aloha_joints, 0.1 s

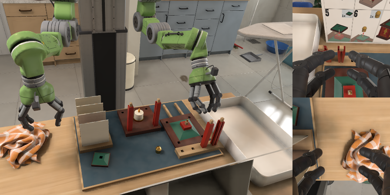R joints 14 15 76 19 124 143 -161, 578 -322 153, 0 0 -100, 2 -100 0, 62, tips 18 -39 147, 18 39 147, -18 39 146, -18 -39 147. L joints 4 -11 89 34 28 -86 111, 680 225 181, 64 0 -77, 0 -100 0, 22, tips 18 19 147, 18 -18 146, -18 -19 147, -18 19 147. Torso joints 669. Base. Camera 1200 -234 679, -75 31 -59, 33 94 8
[0.064, -0.188, 1.556, 0.594, 0.482, -1.499, 1.941, 0.17, 0.018, 0.019, 0.147, 0.018, -0.018, 0.146, -0.018, -0.019, 0.147, -0.018, 0.019, 0.147, 0.245, 0.266, 1.329, 0.334, 2.163, 2.491, -2.817, 0.49, 0.018, -0.039, 0.147, 0.018, 0.039, 0.147, -0.018, 0.039, 0.146, -0.018, -0.039, 0.147, 0.669, 0.000, 0.000, 0.000]

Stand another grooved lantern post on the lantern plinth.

[0.061, -0.150, 1.509, 0.574, 0.466, -1.461, 1.928, 0.17, 0.018, 0.019, 0.147, 0.018, -0.019, 0.147, -0.018, -0.019, 0.147, -0.018, 0.019, 0.147, 0.245, 0.268, 1.326, 0.334, 2.164, 2.491, -2.816, 0.50, 0.018, -0.039, 0.147, 0.018, 0.039, 0.147, -0.018, 0.039, 0.146, -0.018, -0.039, 0.147, 0.669, 0.000, 0.000, 0.000]
